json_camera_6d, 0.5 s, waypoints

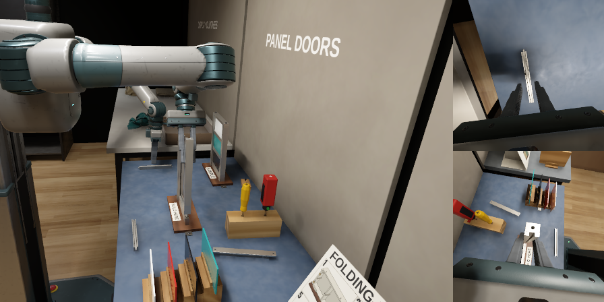R -130 29 1054, 6 99 -11, -96 3 -28, 24. L -369 44 1571, -14 93 33, 27 36 -89, 34. Base. Camera 676, 8 -93 -35
{"right": {"position": [-0.130, 0.029, 1.054], "rotation": [0.279, -0.123, -0.952, -0.958, 0.028, -0.285], "gripper": 0.024}, "left": {"position": [-0.369, 0.044, 1.571], "rotation": [0.952, 0.030, 0.304, 0.273, 0.359, -0.892], "gripper": 0.034}, "base": [0.000, 0.000, 0.000]}

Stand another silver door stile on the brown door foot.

{"right": {"position": [-0.130, 0.038, 1.058], "rotation": [0.280, -0.119, -0.953, -0.958, 0.030, -0.285], "gripper": 0.000}, "left": {"position": [-0.368, 0.045, 1.572], "rotation": [0.952, 0.030, 0.304, 0.273, 0.360, -0.892], "gripper": 0.034}, "base": [0.000, 0.000, 0.000]}
